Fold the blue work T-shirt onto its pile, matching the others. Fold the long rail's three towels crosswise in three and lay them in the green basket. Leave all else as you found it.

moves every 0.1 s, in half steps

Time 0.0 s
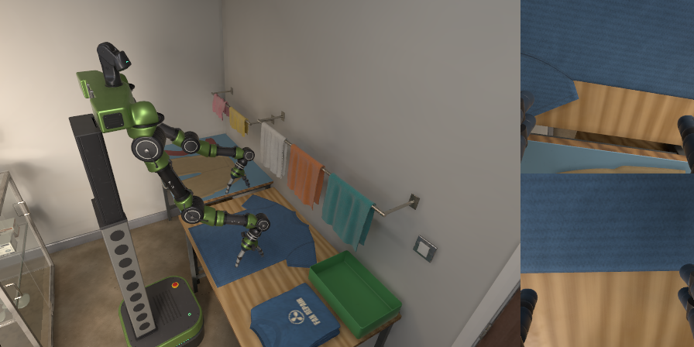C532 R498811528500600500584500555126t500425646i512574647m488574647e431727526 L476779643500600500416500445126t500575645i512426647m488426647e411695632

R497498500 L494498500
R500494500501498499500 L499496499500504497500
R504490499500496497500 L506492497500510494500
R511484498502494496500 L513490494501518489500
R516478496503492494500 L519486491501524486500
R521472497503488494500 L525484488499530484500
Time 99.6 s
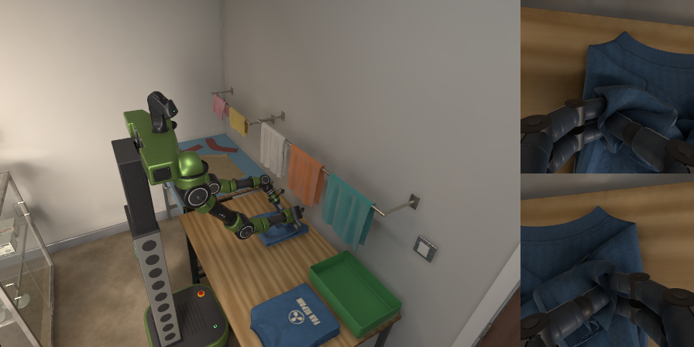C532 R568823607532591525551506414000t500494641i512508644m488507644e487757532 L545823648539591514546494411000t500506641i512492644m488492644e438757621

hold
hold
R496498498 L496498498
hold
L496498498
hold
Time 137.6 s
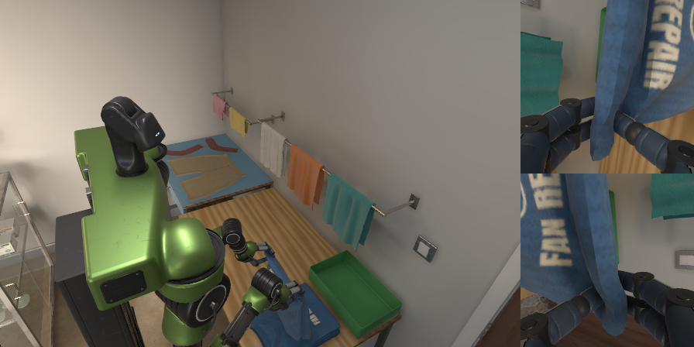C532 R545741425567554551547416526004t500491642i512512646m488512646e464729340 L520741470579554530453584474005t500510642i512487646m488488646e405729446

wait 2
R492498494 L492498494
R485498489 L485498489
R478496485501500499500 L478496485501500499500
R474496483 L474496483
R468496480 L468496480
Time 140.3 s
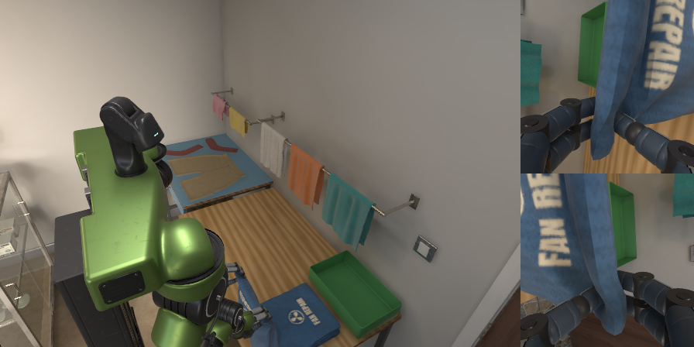C532 R516753407566555550549417527004t500491642i512512646m488512646e453715306 L491753452578555529451583473005t500509642i512487646m488487646e373716459

R536544522492500512500 L536544522494500511500
R539540522494500511500 L539540522494500511500
R539538522494500511500 L540538523494500511500
R540538523494500511500 L540536523494500511500
R540538523492500512500 L540538523494500511500
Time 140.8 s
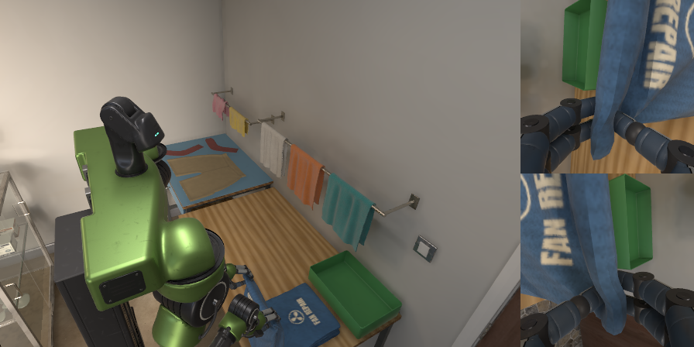C532 R524762412561563548555423531004t500491642i512512646m488512646e452721319 L499762456573563526445577469005t500510642i512487646m488487646e383722450

R540536523494500511500 L540538523494500511500
R539536522494500511500 L539538522494500511500
R539538522497500508500 L537538523495500510500
R539538522497500506500 L537538523
R539538522 L539538522
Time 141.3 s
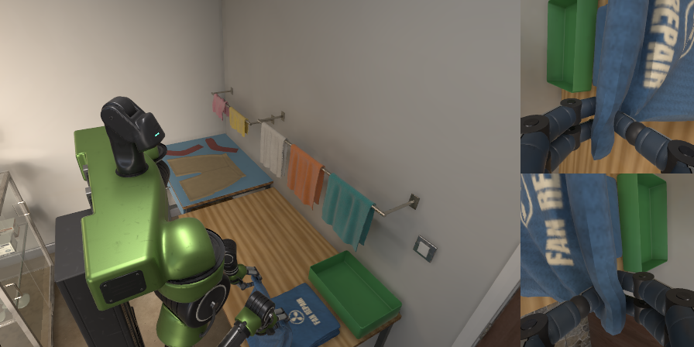C532 R532770416557569545561428534004t500491642i512512646m488512646e456726331 L508770461568569524439572466005t500510643i512487646m488488646e395726446

R539538522499500501500 L539538522499500501500
R537538520 L537538520
R537538520499500501500 L536538522499500501500
R539536522 L537536523
R537536520500500503500 L536534522500500503500
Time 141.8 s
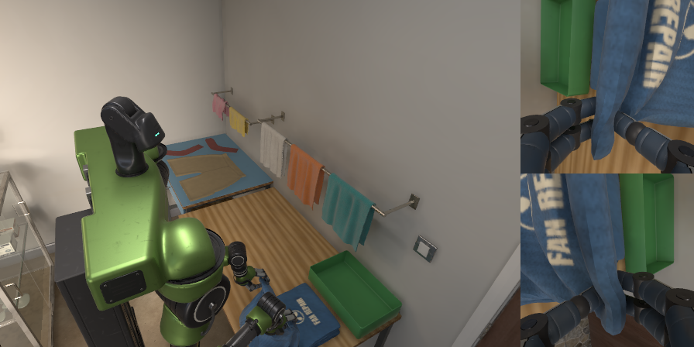C532 R541778421556570545561429534004t500491642i512512646m488512645e462728339 L516779466568570523439571466005t500510643i512487646m488488646e404728446

R534534520 L534532520
R532530520 L533530519
R529526517499500501500 L530528516
R528524515 L528524515499500501500
R525520513 L523520514
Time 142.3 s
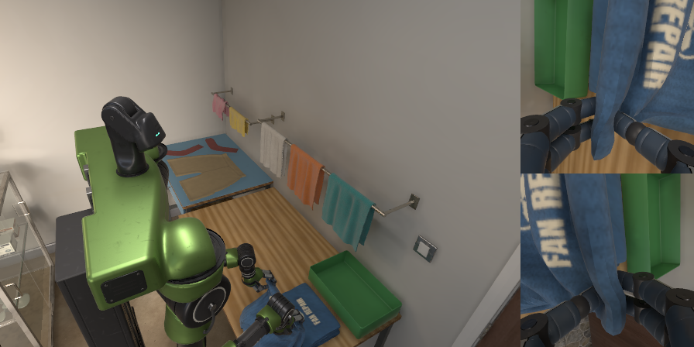C532 R548785425555571544563430535004t500491642i512512646m488512645e467729346 L524785470567571523438570465005t500510643i512487646m488488646e412729447

R522518512 L521518514
R518516511 L518516511
R514514509 L515514508
R510508505 L510508505
R504502502
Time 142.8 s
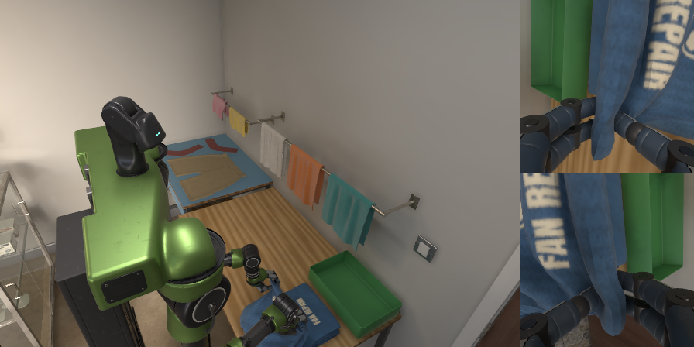C532 R552789428555571544563430535004t500491642i512512646m488512645e471730349 L528789472566571523437570465005t500510643i512487646m488488646e417730448

hold
hold
hold
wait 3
Re501514501 L497498500e500512500
Re501522501 L497496500e500522500
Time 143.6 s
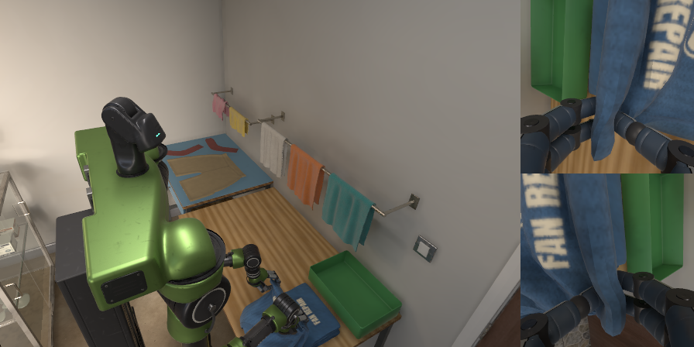C532 R553789428555571544563430535004t500491642i512512646m488512645e471730349 L528789472566571523437570465005t500510643i512487646m488488646e418730448

Re501532501 Le500532500
R499496499e501536501 Le500536500
Re501542501 Le501542501
Re503546503 Le503546500
R497498500500500500500e503550503 Le504550502
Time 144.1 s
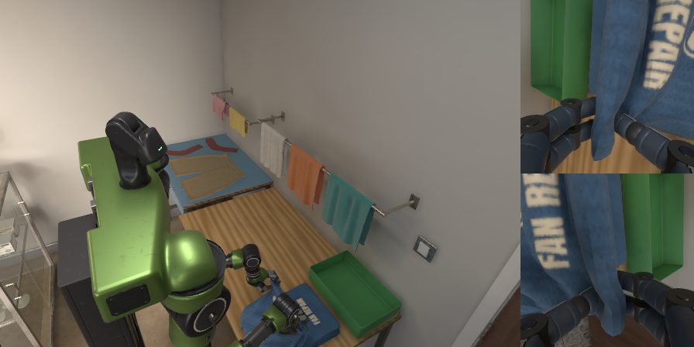C532 R553789428555571544563430535004t500491642i512512646m488512645e471738349 L528789472566571523437570465005t500510643i512487646m488488646e417738448

Re504552504 Le504552502
Re505554506 L499498499e507554502
R499498499e505554506 Le507554502
Re507554507 Le510554502
Re507552507 Le510552502
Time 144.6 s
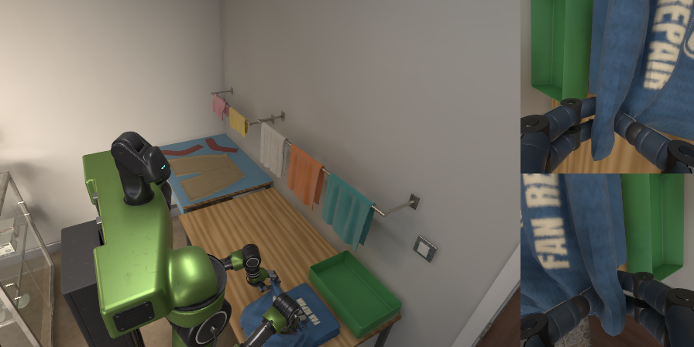C532 R553789428555571544563430535004t500491643i512512646m488512645e472749350 L528789472566571523437570465005t500510643i512487646m488488646e418749448

Re508548509 Le510548502
Re508544509 L499500499e510544502
Re507536507 Le510536502
R499500499e507530507 Le510530502
Re505522506
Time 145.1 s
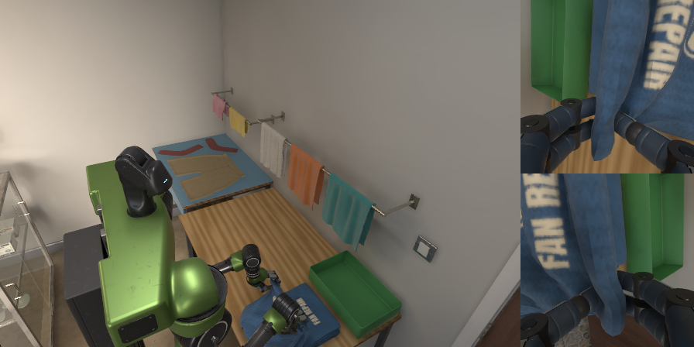C532 R553789428555571544563430535004t500491643i512512646m488512645e473758351 L528789472566571523437570465005t500510643i512487646m488488646e420758448

L497500500
hold
hold
R497500500
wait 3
R504504502499500501500 L504504502499500501500
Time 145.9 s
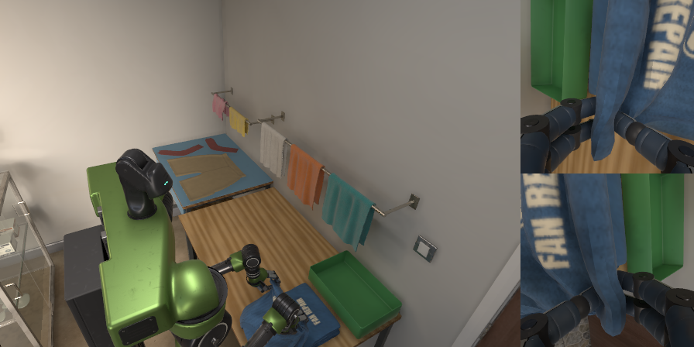C532 R553789428555571544563430535004t500491643i512512646m488512645e473760351 L528789472566571523437570465005t500510643i512487646m488488646e420760449

R510508505498500504500 L510508505498500504500
R515512508497500506500 L517512509497500506500
R519516509497500506500 L519516512497500506500
R523518514495500507500 L523518514495500507500
R526522514494500508500 L526522514497500508500
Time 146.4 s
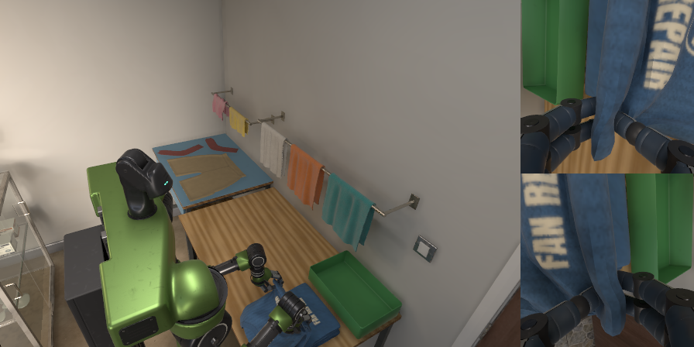C532 R557792430552575542566434536004t500491643i512512646m488512645e477760355 L532792474563574521434566463005t500510643i512487646m488488646e425760450

R529524517495500510500i500489496 L530524516495500510500
R533526519495500510500 L532528517494500511500
R537528520494500511500 L534528520494500511500
R539530522494500511500 L537530520494500511500
R539530522492500512500 L539530522494500511500
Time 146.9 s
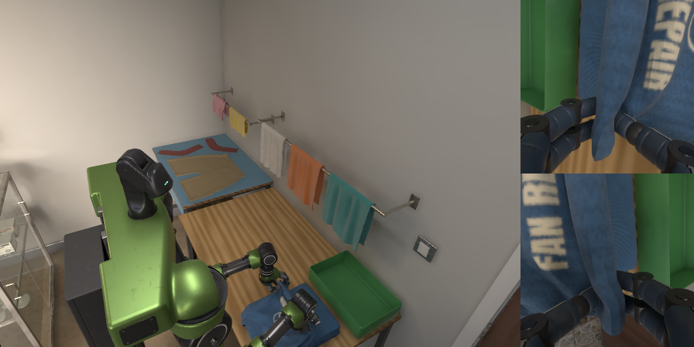C532 R564799434545580539571441539004t500491643i512512646m488512645e486758363 L539799478557580518429559461005t500510643i512488646m488488646e436758453

R537530520492500512500 L539530522492500512500
R537530520492500512500 L539530522492500512500
R539530522494500511500 L539530522492500512500
R539530522494500511500 L539530522492500512500
R539530522492500512500 L539530522492500512500
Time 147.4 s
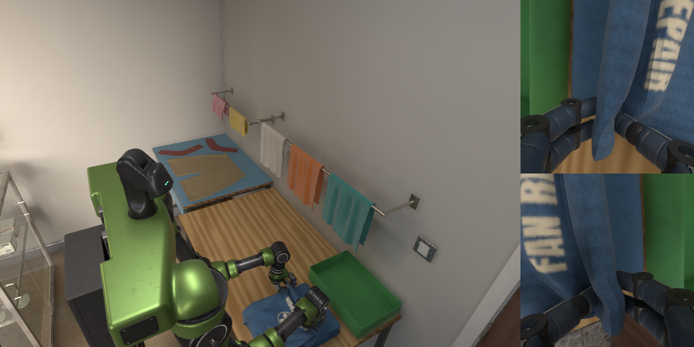C532 R573806438538586535576450542004t500491643i512512646m488512645e497755371 L548806483549586513424550458005t500510643i512488646m488488646e450755457

R539530522492500512500 L539530522494500511500
R539530522492500512500t500512494i500488495m500488495 L537530523494500511500
R539530522494500514500 L537530523492500512500
R537528520495500513500 L537528523494500514500t500487495i500512495m500512495
R533526519494500511500t500515493i500486494m500486494 L534526520494500511500
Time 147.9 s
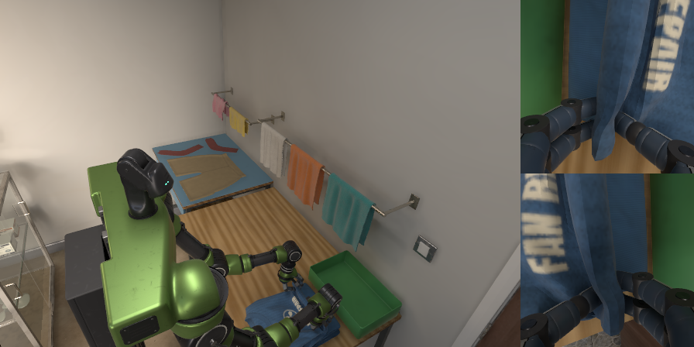C532 R581813443529591530580459544004t500491643i512512646m488511645e509748380 L556813488541591509420541456005t500510643i512488646m488488646e464748463

R532524517494500511500 L530524518495500510500t500489495i500511495m500511495
R528520515494500508500t500510496i500490496m500490496 L525522515495500510500t500488495
R523518514495500507500t500512494i500488495m500489495 L522518512495500510500
R518516511495500507500t500511495i500490496m500490496 L518516511495500507500
R514512509497500506500 L515512508497500506500
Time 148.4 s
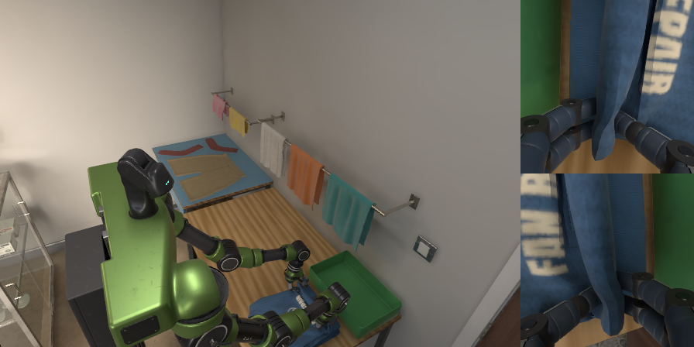C532 R587818446523594527582466546004t500491643i512512646m488511645e520739388 L562818491535594506418534454005t500510643i512488646m488488646e476739468

R510506505 L508508506
hold
hold
hold
hold
